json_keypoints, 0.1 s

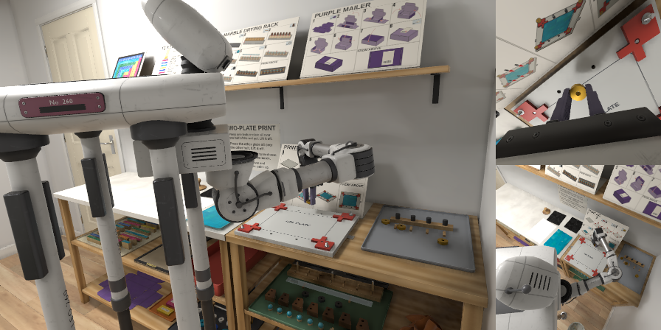R 546 441 872, 0 -1 -100, 47 -88 1, 27. Base. Camera 238 -739 1326, 5 97 -23, 99 -7 -7
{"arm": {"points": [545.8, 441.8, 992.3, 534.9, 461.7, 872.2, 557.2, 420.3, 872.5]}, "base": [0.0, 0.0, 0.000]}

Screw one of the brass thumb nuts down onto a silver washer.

{"arm": {"points": [509.4, 480.1, 992.3, 502.5, 487.4, 872.3, 516.3, 472.3, 872.3]}, "base": [-0.1, 0.1, 0.000]}
